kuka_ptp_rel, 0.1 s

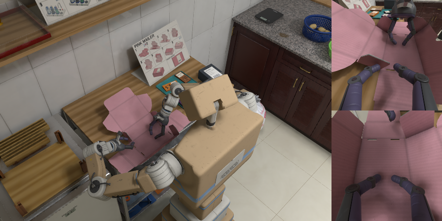R joints 63 19 -72 81 -63 -4 141, 406 -13 17, -1 60 -80, 100 -2 -2, 22, tips 0 -21 145, 0 18 145. L joints 49 42 -50 86 -61 12 129, 439 139 63, 13 -80 -58, -98 -17 2, 30, tips 0 24 146, 0 -23 147. Torso joints 523. Base. Camera -455 704 1484, 48 -46 -75, -69 -73 0

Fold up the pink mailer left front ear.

R: GRIP(28.4)
